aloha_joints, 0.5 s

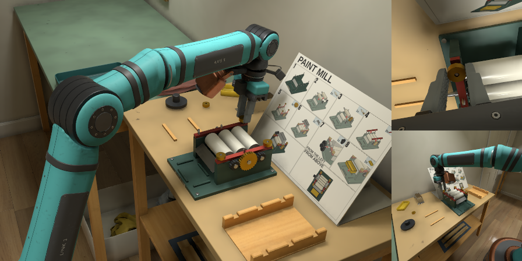R joints -31 18 78 2 92 -164, 697 396 113, -15 -4 -99, 27 -96 0, 25. Camera 280 -737 844, 20 81 -55, 97 -23 1
[-0.545, 0.319, 1.357, 0.039, 1.613, -2.867, 0.22]

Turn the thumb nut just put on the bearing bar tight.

[-0.510, 0.264, 1.435, 0.154, 1.462, -1.705, 0.00]
